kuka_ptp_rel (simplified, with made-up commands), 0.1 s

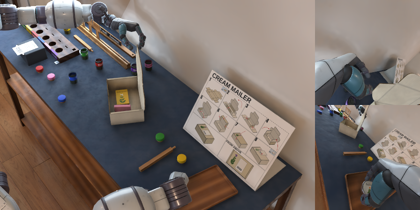R joints 63 52 -34 70 90 -70 -56, 774 -475 57, 0 0 -100, 58 81 0, 48, tips 21 22 153, 30 88 154, 5 93 154. L joints 72 51 -51 70 125 -41 5, 872 303 181, 0 -88 -47, -100 0 0, 24, tips 21 -36 153, 29 -80 154, 6 -80 154. Torso joints 489. Base. Camera 454 -1180 1324, 24 66 -71, 94 -34 0

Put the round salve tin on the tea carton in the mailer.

R: PTP_REL {A1 -0.56, A2 1.57, A3 0.33, A4 4.11, A5 -0.52, A6 0.17, A7 4.75}
R: GRIP(33.6)
L: PTP_REL {A1 -0.08, A2 0.12, A3 0.06, A4 0.17, A5 0.05, A6 0.04, A7 0.00}
L: GRIP(24.4)
